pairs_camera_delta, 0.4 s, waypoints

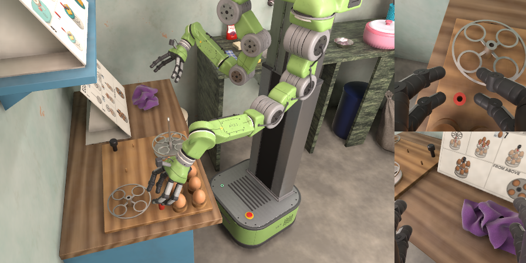R -156 -278 1477, -57 81 -12, -73 -43 53, 126, tips 18 -74 147, 18 74 147, -18 74 147, -18 -74 147. L -130 206 1008, -58 77 28, -42 -57 71, 37, tips 18 27 147, 18 -26 147, -18 -26 146, -18 26 146. Base. Camera 884, -1 -77 -63

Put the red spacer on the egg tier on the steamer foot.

R: position x=+0 y=+0 z=+0 rotation rx=+0.0 ry=+0.0 rz=+0.0 | L: position x=+0 y=+25 z=+22 thumb thumb_x=+0 thumb_y=-1 thumb_z=+0 index index_x=+0 index_y=+0 index_z=+0 middle middle_x=+0 middle_y=+0 middle_z=+0 ring ring_x=+0 ring_y=+0 ring_z=+0
